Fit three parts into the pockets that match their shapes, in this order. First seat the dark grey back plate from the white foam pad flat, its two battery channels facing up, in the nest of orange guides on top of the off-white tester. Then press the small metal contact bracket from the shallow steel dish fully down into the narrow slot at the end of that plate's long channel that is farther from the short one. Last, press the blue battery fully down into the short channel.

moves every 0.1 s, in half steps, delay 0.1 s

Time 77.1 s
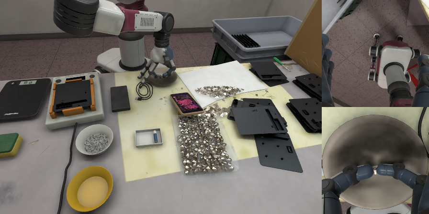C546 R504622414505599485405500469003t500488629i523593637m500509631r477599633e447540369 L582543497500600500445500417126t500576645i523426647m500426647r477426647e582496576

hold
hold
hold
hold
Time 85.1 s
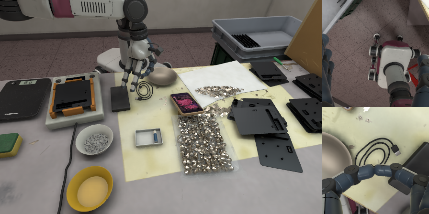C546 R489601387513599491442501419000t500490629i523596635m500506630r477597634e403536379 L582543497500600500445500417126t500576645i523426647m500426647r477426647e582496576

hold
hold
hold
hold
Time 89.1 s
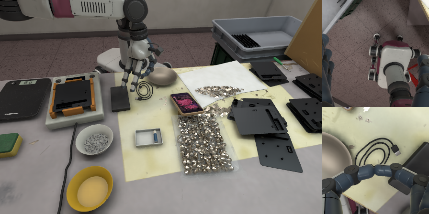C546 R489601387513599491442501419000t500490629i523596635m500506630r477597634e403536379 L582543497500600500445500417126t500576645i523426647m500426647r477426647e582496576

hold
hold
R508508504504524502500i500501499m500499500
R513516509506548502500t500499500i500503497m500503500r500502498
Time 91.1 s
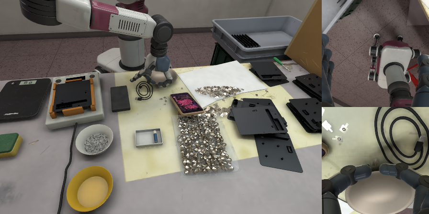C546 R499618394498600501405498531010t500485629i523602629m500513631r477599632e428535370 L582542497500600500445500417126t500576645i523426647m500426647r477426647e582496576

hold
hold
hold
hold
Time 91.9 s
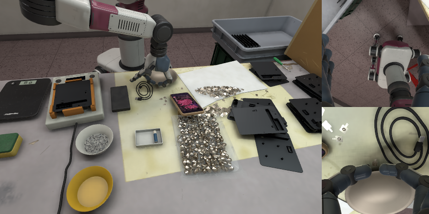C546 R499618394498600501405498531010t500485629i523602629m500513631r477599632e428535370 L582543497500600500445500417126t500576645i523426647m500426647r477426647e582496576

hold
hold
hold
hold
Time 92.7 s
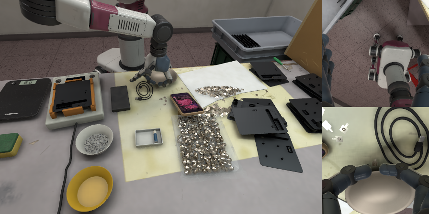C546 R499618394498600501405498531010t500485629i523602629m500513631r477599632e428535370 L582543497500600500445500417126t500576645i523426647m500426647r477426647e582496576

hold
hold
hold
hold
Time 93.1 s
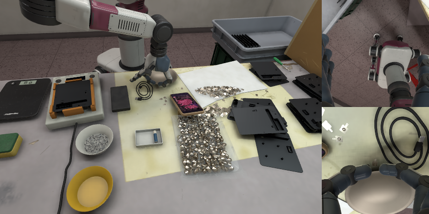C546 R499618394498600501405498531010t500485629i523602629m500513631r477599632e428535370 L582543497500600500445500417126t500576645i523426647m500426647r477426647e582496576

hold
hold
hold
hold
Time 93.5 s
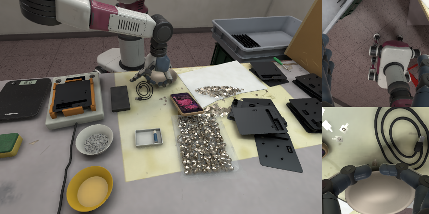C546 R499618394498600501405498531010t500485629i523602629m500513631r477599632e428535370 L582543497500600500445500417126t500576645i523426647m500426647r477426647e582496576

hold
hold
hold
hold
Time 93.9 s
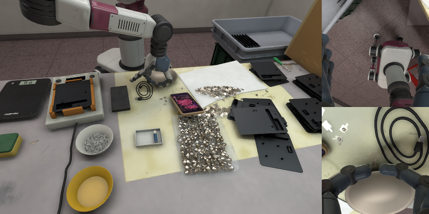C546 R499618394498600501405498531010t500485629i523602629m500513631r477599632e428535370 L582543497500600500445500417126t500576645i523426647m500426647r477426647e582496576

hold
hold
hold
hold
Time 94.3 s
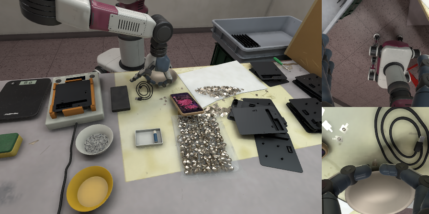C546 R499618394498600501405498531010t500485629i523602629m500513631r477599632e428535370 L582543497500600500445500417126t500576645i523426647m500426647r477426647e582496576

hold
hold
hold
hold
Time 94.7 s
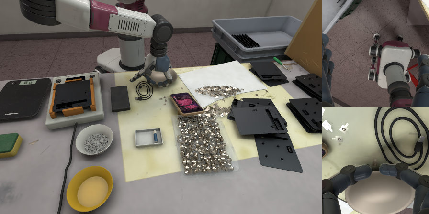C546 R499618394498600501405498531010t500485629i523602629m500513631r477599632e428535370 L582543497500600500445500417126t500576645i523426647m500426647r477426647e582496576

hold
hold
hold
hold
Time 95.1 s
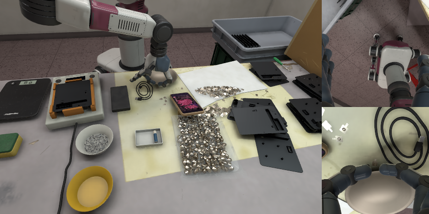C546 R499618394498600501405498531010t500485629i523602629m500513631r477599632e428535370 L582543497500600500445500417126t500576645i523426647m500426647r477426647e582496576

hold
R500502502
R502510502498504500500
R502516502496506500500e504512498
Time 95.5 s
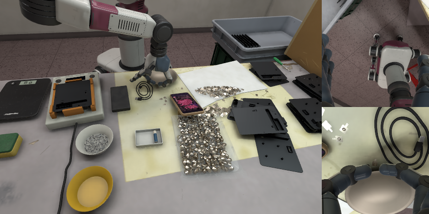C546 R499618395498600501405498531010t500485629i523602629m500513631r477599632e429535370 L582542497500600500445500417126t500576645i523426647m500426647r477426647e582496576

R502518502496506500500
R500516502496504498500
R500514502
R500510502
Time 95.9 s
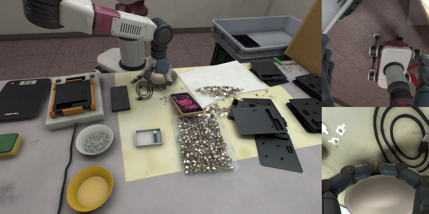C546 R499621395499600498406500534010t500485629i523602629m500513631r477599632e430537370 L582543497500600500445500417126t500576645i523426647m500426647r477426647e582496576

R502508500
hold
R500502500
Rr500503498
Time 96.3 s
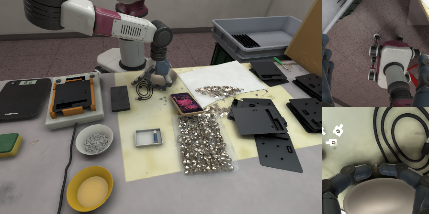C546 R500623395499600498406500534010t500485629i523602629m500513631r477599632e430537370 L582543497500600500445500417126t500576645i523426647m500426647r477426647e582496576

hold
Rr500504496
Rr500502498
hold
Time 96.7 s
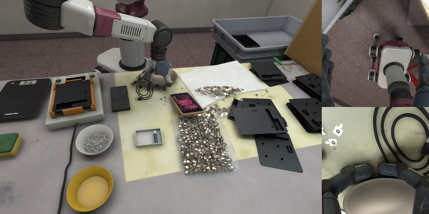C546 R500623395499600498406500534010t500485629i523602629m500513631r477602630e430537370 L582543497500600500445500417126t500576645i523426647m500426647r477426647e582496576

Rm500500499
hold
hold
hold
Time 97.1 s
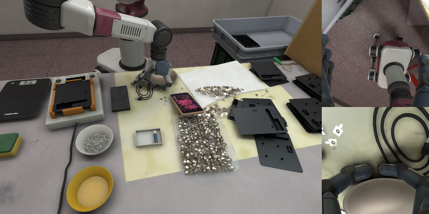C546 R500623395499600498406500534010t500485629i523602629m500513630r477603629e430537370 L582543497500600500445500417126t500576645i523426647m500426647r477426647e582496576

hold
Rm500500501
hold
hold
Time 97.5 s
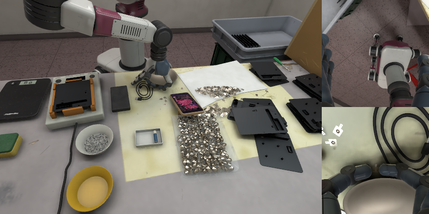C546 R500623395499600498406500534010t500485629i523602629m500513631r477603629e430537370 L582543497500600500445500417126t500576645i523426647m500426647r477426647e582496576

hold
hold
hold
hold
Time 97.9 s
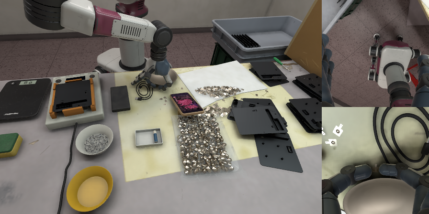C546 R500623395499600498406500534010t500485629i523602629m500513631r477603629e430537370 L582543497500600500445500417126t500576645i523426647m500426647r477426647e582496576

hold
hold
hold
hold
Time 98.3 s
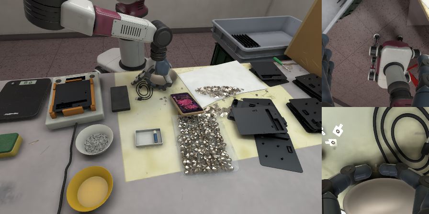C546 R500623395499600498406500534010t500485629i523602629m500513631r477603629e430537370 L582543497500600500445500417126t500576645i523426647m500426647r477426647e582496576

hold
hold
hold
hold
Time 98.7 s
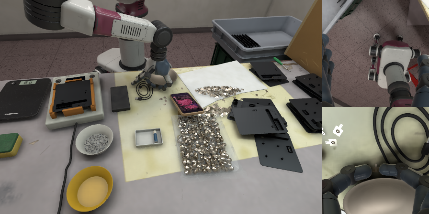C546 R500623395499600498406500534010t500485629i523602629m500513631r477603629e430537370 L582543497500600500445500417126t500576645i523426647m500426647r477426647e582496576

hold
hold
hold
hold
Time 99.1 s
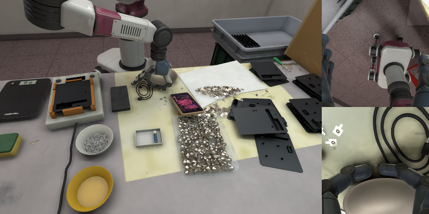C546 R500623395499600498406500534010t500485629i523602629m500513631r477603629e430537370 L582543497500600500445500417126t500576645i523426647m500426647r477426647e582496576

hold
hold
hold
Rm500500499
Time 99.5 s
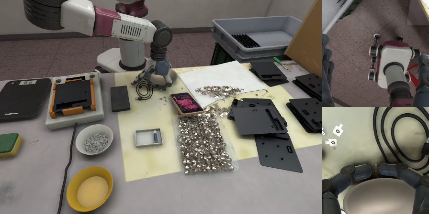C546 R500623395499600498406500534010t500485629i523602629m500513631r477603629e430537370 L582543497500600500445500417126t500576645i523426647m500426647r477426647e582496576

hold
hold
Rm500500501
Rm500500501
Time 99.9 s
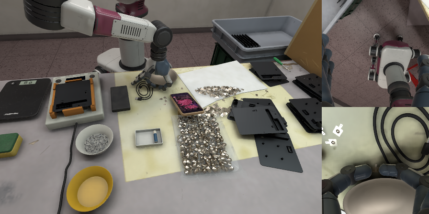C546 R500623395499600498406500534010t500485629i523602629m500513630r477603629e430537370 L582543497500600500445500417126t500576645i523426647m500426647r477426647e582496576

hold
hold
hold
hold
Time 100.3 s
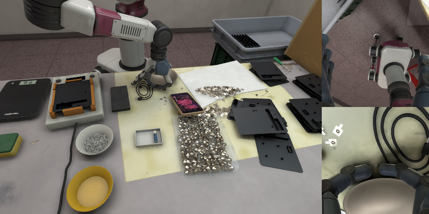C546 R500623395499600498406500534010t500485629i523602629m500513631r477603629e430537370 L582543497500600500445500417126t500576645i523426647m500426647r477426647e582496576

hold
R500502500
R500504500
Rm500501500
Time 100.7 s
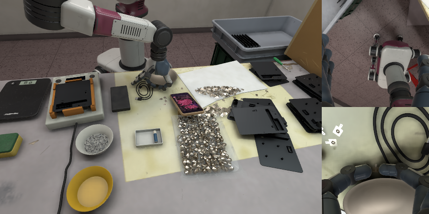C546 R500623395499600498406500534010t500485629i523602629m500513631r477603629e430537370 L582542497500600500445500417126t500576645i523426647m500426647r477426647e582496576

hold
hold
hold
hold
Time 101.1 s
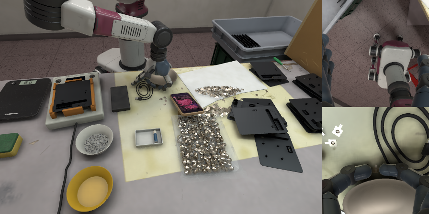C546 R500623395499600498406500534010t500485629i523602629m500513630r477603629e430537370 L582543497500600500445500417126t500576645i523426647m500426647r477426647e582496576

hold
hold
hold
hold
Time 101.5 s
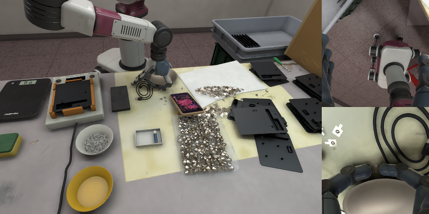C546 R500623395499600498406500534010t500485629i523602629m500513630r477603629e430537370 L582543497500600500445500417126t500576645i523426647m500426647r477426647e582496576

Rm500500501
Rt500500501
hold
hold
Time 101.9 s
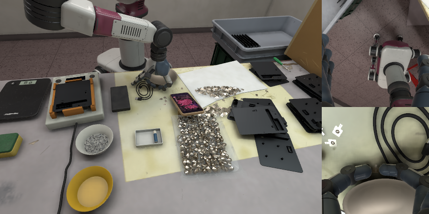C546 R500623395499600498406500534010t500486629i523602629m500513631r477603629e430537370 L582543497500600500445500417126t500576645i523426647m500426647r477426647e582496576

Rm500501501
hold
Rt500499500
hold
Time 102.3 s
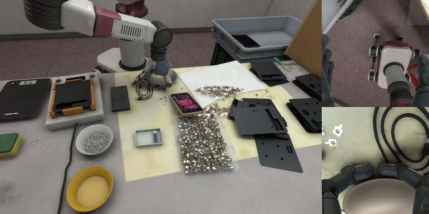C546 R500623395499600498406500534010t500486629i523602629m500513631r477603629e430537370 L582543497500600500445500417126t500576645i523426647m500426647r477426647e582496576

hold
hold
hold
hold
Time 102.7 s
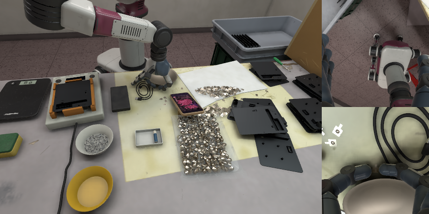C546 R500623395499600498406500534010t500485629i523602629m500513631r477603629e430537370 L582543497500600500445500417126t500576645i523426647m500426647r477426647e582496576

hold
hold
hold
hold
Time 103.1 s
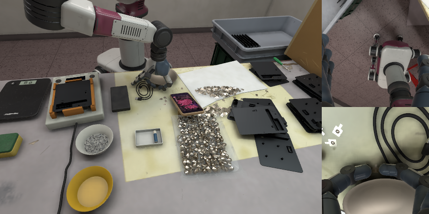C546 R500623395499600498406500534010t500485629i523602629m500513631r477603629e430537370 L582543497500600500445500417126t500576645i523426647m500426647r477426647e582496576

hold
hold
hold
hold
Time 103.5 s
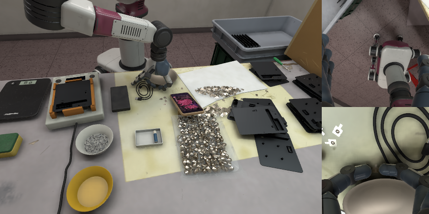C546 R500623395499600498406500534010t500485629i523602629m500513631r477603629e430537370 L582543497500600500445500417126t500576645i523426647m500426647r477426647e582496576

hold
Rt500500501
hold
hold
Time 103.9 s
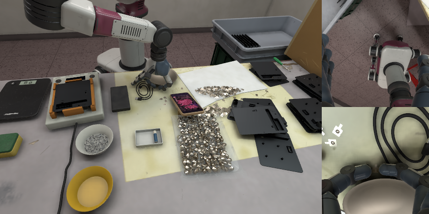C546 R500623395499600498406500534010t500485629i523602629m500513631r477603629e430537370 L582543497500600500445500417126t500576645i523426647m500426647r477426647e582496576

hold
hold
hold
hold
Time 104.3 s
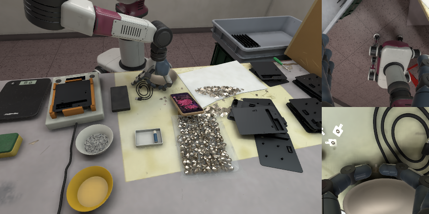C546 R500623395499600498406500534010t500485629i523602629m500513631r477603629e430537370 L582543497500600500445500417126t500576645i523426647m500426647r477426647e582496576

hold
hold
hold
hold
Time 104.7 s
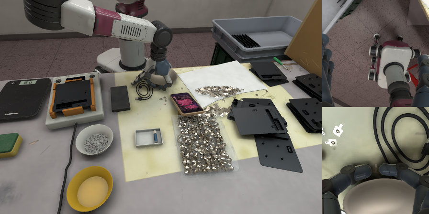C546 R500623395499600498406500534010t500485629i523602629m500513631r477603629e430537370 L582543497500600500445500417126t500576645i523426647m500426647r477426647e582496576

Rt500499500
Rt500500499
Rt500500499
Rt500501500
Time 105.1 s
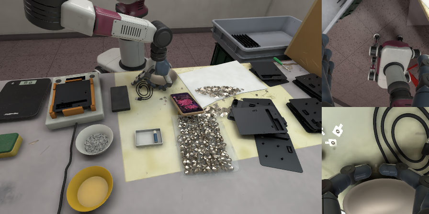C546 R500623395499600498406500534010t500485629i523602629m500513631r477603629e430537370 L582543497500600500445500417126t500576645i523426647m500426647r477426647e582496576

Rt500500501
hold
hold
Rm500501500
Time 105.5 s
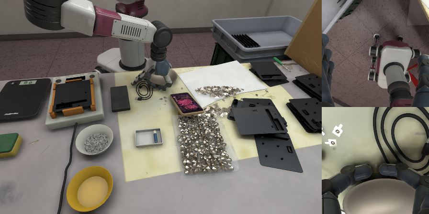C546 R500623395499600498406500534010t500486629i523602629m500513631r477603629e430537370 L582542497500600500445500417126t500576645i523426647m500426647r477426647e582496576

hold
Rt500499500
hold
Rm500501501
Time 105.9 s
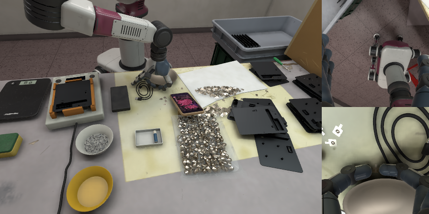C546 R500623395499600498406500534010t500486629i523602629m500513630r477603629e430537370 L582543497500600500445500417126t500576645i523426647m500426647r477426647e582496576

hold
hold
hold
hold
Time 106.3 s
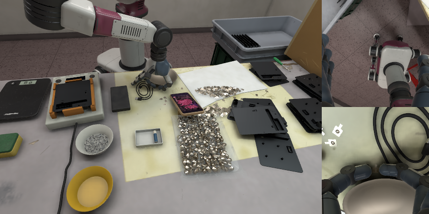C546 R500623395499600498406500534010t500485629i523602629m500513630r477603629e430537370 L582542497500600500445500417126t500576645i523426647m500426647r477426647e582496576

hold
hold
hold
hold
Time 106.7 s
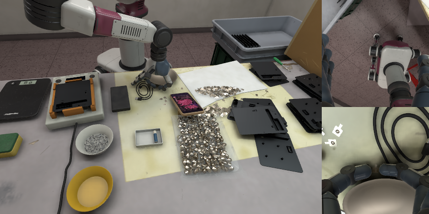C546 R500623395499600498406500534010t500485629i523602629m500513630r477603629e430537370 L582542497500600500445500417126t500576645i523426647m500426647r477426647e582496576

hold
hold
hold
hold
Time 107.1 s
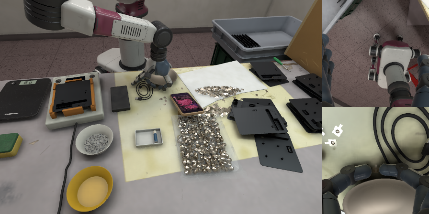C546 R500623395499600498406500534010t500485629i523602629m500513630r477603629e430537370 L582543497500600500445500417126t500576645i523426647m500426647r477426647e582496576

Rm500501502
hold
hold
hold
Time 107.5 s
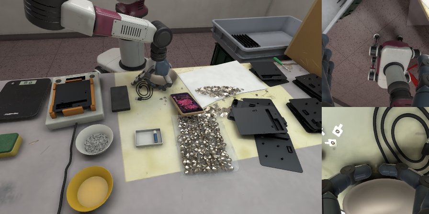C546 R500623395499600498406500534010t500485629i523602629m500513631r477603629e430537370 L582542497500600500445500417126t500576645i523426647m500426647r477426647e582496576

hold
hold
hold
hold
